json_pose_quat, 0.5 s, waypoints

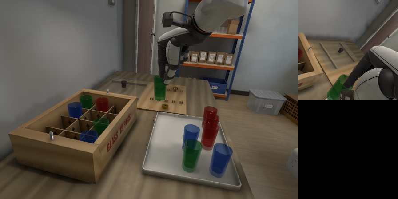R 549 -278 194, 7 -17 -98, 34 -92 18, 0, tips 21 56 176, 23 74 178, 9 63 90, -14 59 81, -31 59 73. Base. Camera 626 284 376, -5 -91 -42, -100 3 6
{"arm": {"position": [0.549, -0.278, 0.194], "rotation": [0.088, 0.980, 0.175, 0.021], "gripper": 0.000, "thumb": [0.021, 0.056, 0.176], "index": [0.023, 0.074, 0.178], "middle": [0.009, 0.063, 0.090], "ring": [-0.014, 0.059, 0.081], "little": [-0.031, 0.059, 0.073]}, "base": [0.000, 0.000, 0.000]}

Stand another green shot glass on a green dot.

{"arm": {"position": [0.670, -0.248, 0.194], "rotation": [0.099, 0.962, 0.252, 0.032], "thumb": [0.023, 0.069, 0.171], "index": [0.026, 0.060, 0.173], "ring": [-0.015, 0.061, 0.080], "little": [-0.030, 0.059, 0.073]}}
